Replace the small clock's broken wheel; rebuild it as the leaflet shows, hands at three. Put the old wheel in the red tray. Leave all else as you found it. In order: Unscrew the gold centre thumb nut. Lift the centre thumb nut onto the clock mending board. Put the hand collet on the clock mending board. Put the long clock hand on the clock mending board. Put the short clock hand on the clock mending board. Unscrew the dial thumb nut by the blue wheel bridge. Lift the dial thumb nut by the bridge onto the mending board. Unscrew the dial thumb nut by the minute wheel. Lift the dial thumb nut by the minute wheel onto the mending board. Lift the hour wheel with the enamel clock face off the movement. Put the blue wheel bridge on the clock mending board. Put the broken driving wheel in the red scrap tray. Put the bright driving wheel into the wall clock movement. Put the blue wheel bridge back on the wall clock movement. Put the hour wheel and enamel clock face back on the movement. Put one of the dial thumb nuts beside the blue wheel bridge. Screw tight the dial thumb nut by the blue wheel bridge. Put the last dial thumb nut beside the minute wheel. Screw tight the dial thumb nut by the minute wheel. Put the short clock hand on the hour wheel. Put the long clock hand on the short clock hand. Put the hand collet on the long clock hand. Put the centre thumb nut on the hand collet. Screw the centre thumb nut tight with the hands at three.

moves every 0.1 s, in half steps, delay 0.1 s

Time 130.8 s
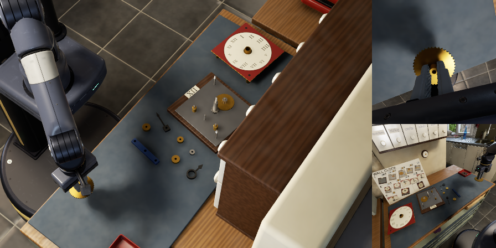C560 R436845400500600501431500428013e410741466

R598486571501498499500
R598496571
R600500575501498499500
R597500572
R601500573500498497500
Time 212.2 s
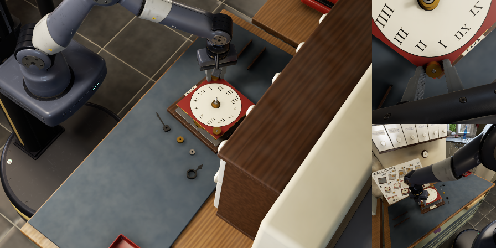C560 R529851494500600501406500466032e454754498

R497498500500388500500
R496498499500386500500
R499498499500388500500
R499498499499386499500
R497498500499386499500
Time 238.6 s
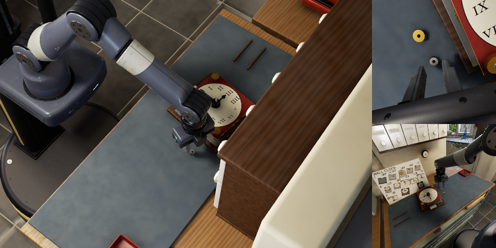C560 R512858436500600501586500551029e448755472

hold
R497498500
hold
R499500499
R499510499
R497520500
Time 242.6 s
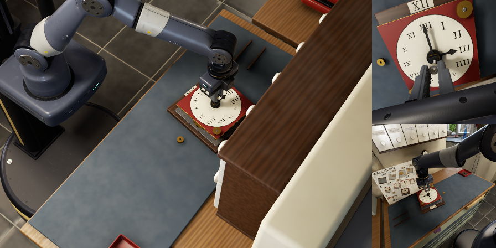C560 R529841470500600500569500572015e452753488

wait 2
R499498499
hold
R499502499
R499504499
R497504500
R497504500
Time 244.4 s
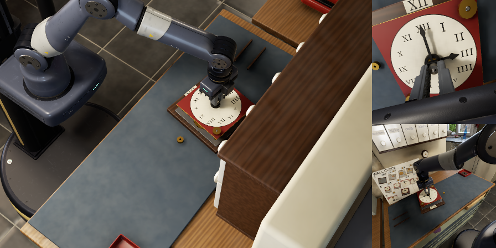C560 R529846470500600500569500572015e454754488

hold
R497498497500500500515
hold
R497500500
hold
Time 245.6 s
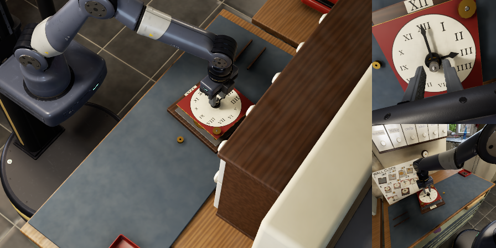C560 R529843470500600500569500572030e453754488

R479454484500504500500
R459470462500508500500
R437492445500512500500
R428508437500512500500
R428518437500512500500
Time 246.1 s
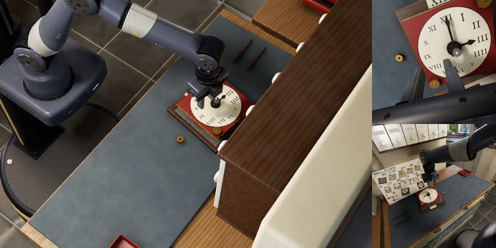C560 R519836461501600501574499567033e445748486

R432536441499512501500
R438554449499512501500
R454572461500510500500
R469578475500510500500
R482566487500512500500
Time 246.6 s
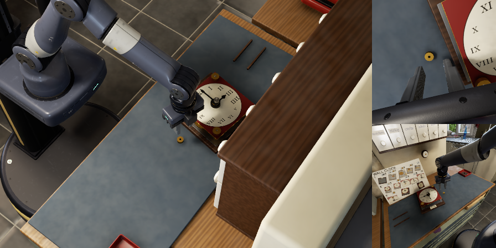C560 R504851447500600501581499558033e439747480

R493544496500512500500
R497522500
hold
hold
hold
hold
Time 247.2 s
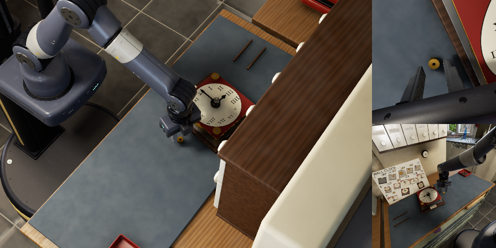C560 R503859446500600501585500553033e443750477

hold
R500498500
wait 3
R497510500
R497522500
R497528500
R497526500
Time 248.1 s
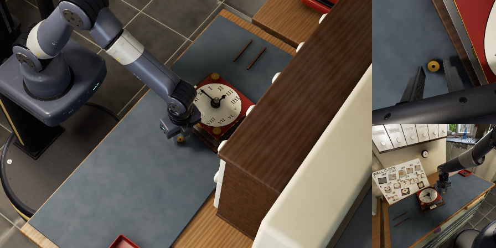C560 R503862446500600501585500553033e444750476

R497514500
hold
hold
R497498500500500500480
hold
hold
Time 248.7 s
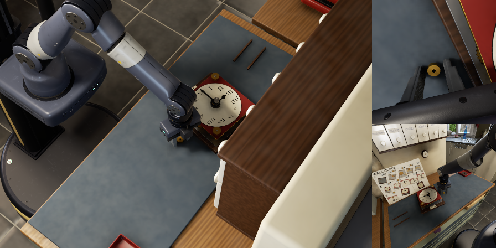C560 R503865446500600501585500553032e446752475

hold
hold
hold
R500488500500500500493
R500468500500500500504
R497464500
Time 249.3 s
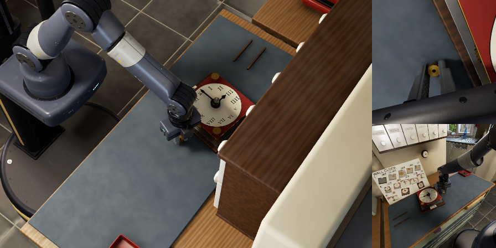C560 R503863446500600501585500553018e445752475

R497480500
R497494500
hold
hold
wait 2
R501476501500490500500
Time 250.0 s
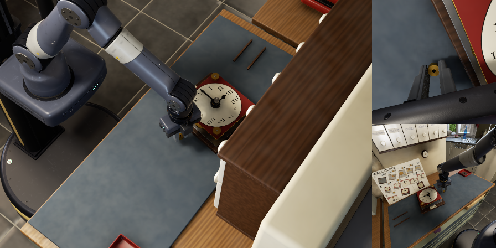C560 R502860446500600501585500553018e443750477

R504452504500478500500
R512432514499474499500
R524426524500474500500
R541432538500474500500
R553448549500476500500
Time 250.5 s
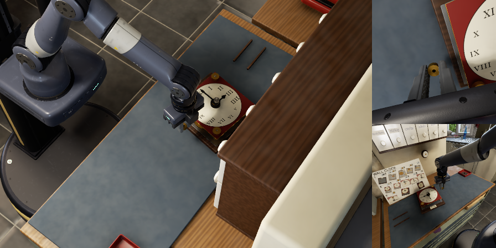C560 R506846449500600500574500568018e439746481

R562462557500474500500
R564478561500474500500
R565490562501474499500
R561500555501476499500
R541512538501480499500
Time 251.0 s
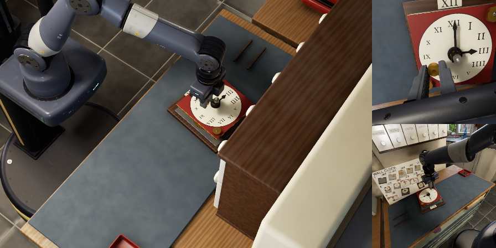C560 R523838465500600500555500584018e447750486

R521520522500484500500
R507512507501490499500
hold
hold
R497498500
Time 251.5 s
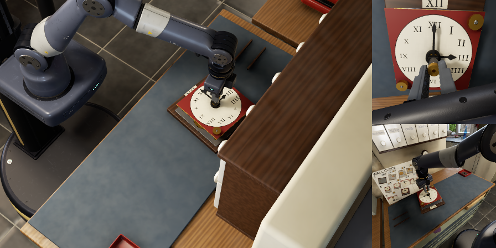C560 R529841470500600501544499590018e452753488

hold
R497500500
R496504499
R496504499
R497504500
R497506500
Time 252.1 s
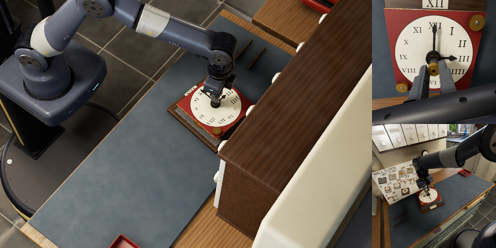C560 R529842470500600501544499590018e452753488

R497506500
R497504500
R497504500
hold
hold
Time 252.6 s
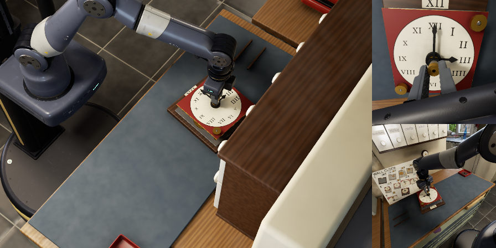C560 R529843470500600501544499590018e452754488

R497500500500550500500
R499500499500600500500
R497500500500616500500
R497500500500616500500
R497500500501620501500
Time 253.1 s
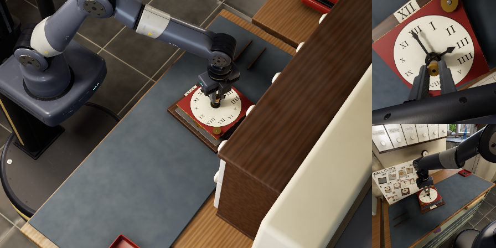C560 R529843470500600500586500551018e452753488

R497498500501618501500
R497498500500620500500
R497500500500616500500
R497500500500618500500
R497500500500618500500
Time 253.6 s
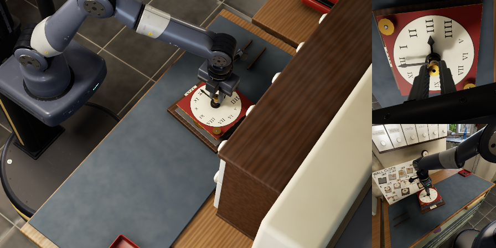C560 R529843470500600500576500435018e453754488

R499500501501618499500
R499500501501618499500
R499500501503618500500
R499500501503620500500
R499498501500618500500
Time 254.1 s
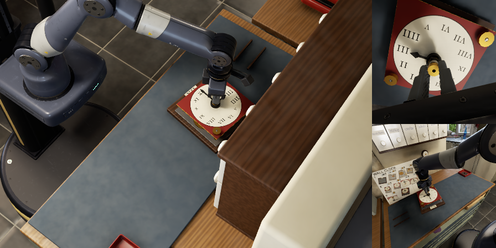C560 R529843470500600500486500401018e453754488

R499498501500618500500
R499498501501620499500
R500498500501618499500
R500498500501618499500
R500498500501620499500
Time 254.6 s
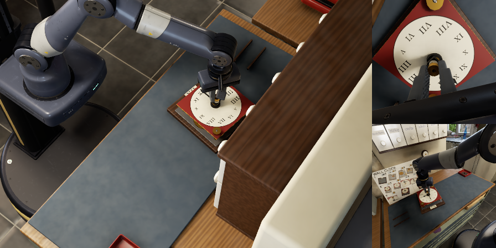C560 R529843470500600500402500481018e453754488

R500498500501618499500
R500498500501618499500
R500498500501618499500
R499500499501618499500
R499498499501620499500
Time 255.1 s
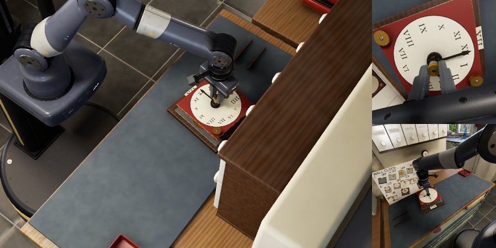C560 R529843470499600500431499572018e453754488

R499498499500610500500
R499498499500570500500
hold
hold
hold
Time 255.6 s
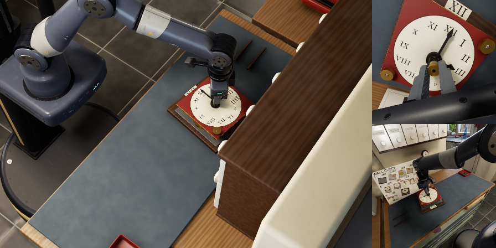C560 R529843470500600500500500600018e453754488

R499498499500500500510
R499498499500500500508
hold
R497500500
R497500500500474500500
R497498500500430500500
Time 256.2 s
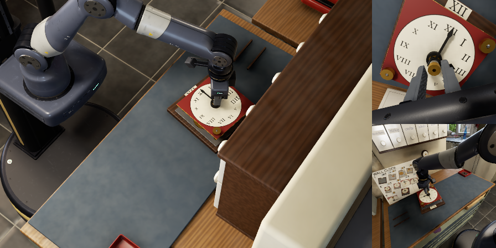C560 R529843470500600500500500600026e453754488

R497498500500398500500
R497498500501388499500
R497498500501388499500
R497498500499388499500
R497498500499388499500
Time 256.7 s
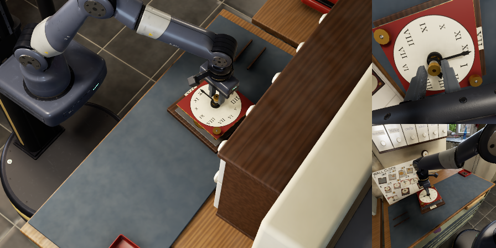C560 R529843470500600501423499563026e453754488

R497498500500386500500
R497498500500388500500
R497500500500388500500
R497498500500386500500
R499498499500388500500
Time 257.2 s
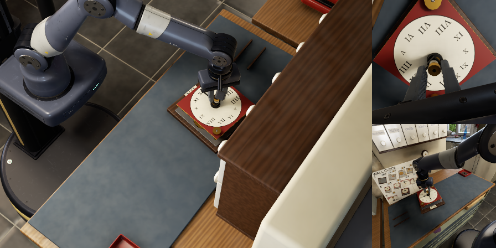C560 R529844471500600501407500462026e453754488

R499498499500386500500
R496498499500386500500
R496498499499388499500
R497498500499386499500
R497498500500388500500
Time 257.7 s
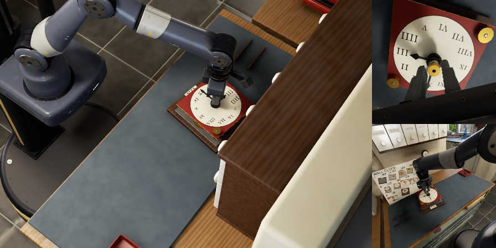C560 R529843470500600500488500401026e453754488

R497498500500386500500
R499500499500386500500
R497498500500388500500
R497498500500388500500
R497498500500386500500
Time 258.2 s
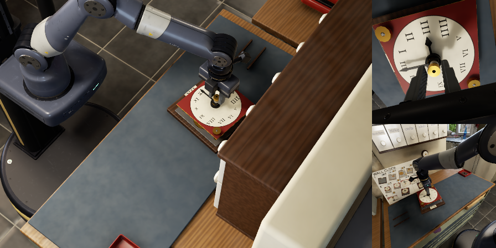C560 R529844470500600501581501442026e453754488

R497500500500412500487
R497498500500460497500
hold
R499498499500500500500
R499498499500526500500
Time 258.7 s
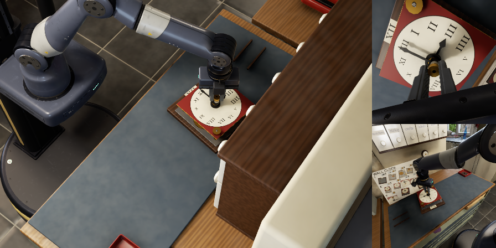C560 R529844471500600501600500500018e452753488

R499498499500572500493
R499498499500602500504
R497498500500612500500
R497498500500614500500
R497498500500614500500
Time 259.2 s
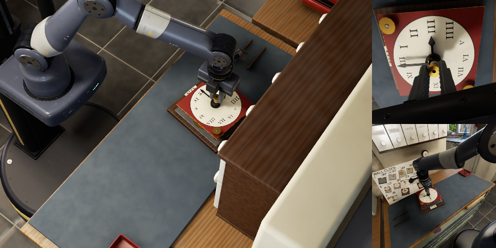C560 R529844471500600500585500447018e453754488

R497498500501614501500
R497496500501612501500
R497496500501612499500
R497496500501614499500
R497496500500614500500
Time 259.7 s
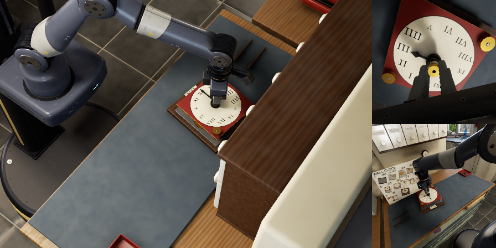C560 R529844470500600500483500401018e453754488

R497496500500614500500
R496496502501612499500
R496496502501612499500
R496496502503614500500
R497496503503612500500
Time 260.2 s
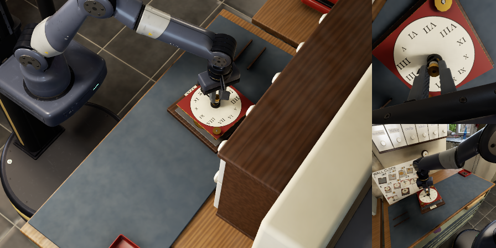C560 R529844470500600500405500468018e453754488

R499496501500612500500
R499496501500612500500
R499496501501614499500
R499496501501612499500
R499496501501614499500
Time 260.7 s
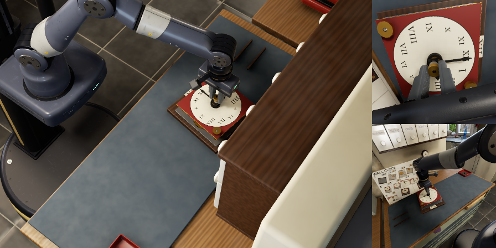C560 R529844470500600500426500567018e453754488

R499496501501614499500
R499496501501590499500
R499496501500540500500
R499496501500510500500
hold
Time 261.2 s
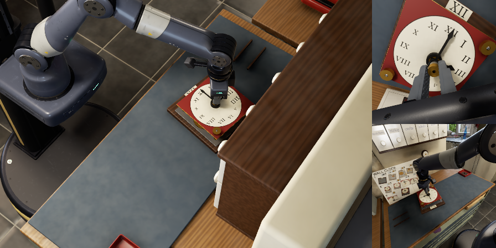C560 R529844470500600500500500600018e453754488

hold
R500496500501500499510
R500496500501500499508
hold
hold
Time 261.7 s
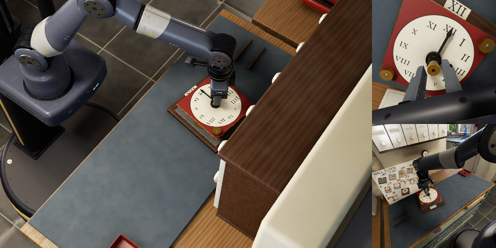C560 R529843471500600501501499600026e453754488

R496500499500474500500
R496500499500428500500
R497498500500398500500
R497498500500388500500
R497498500499386499500
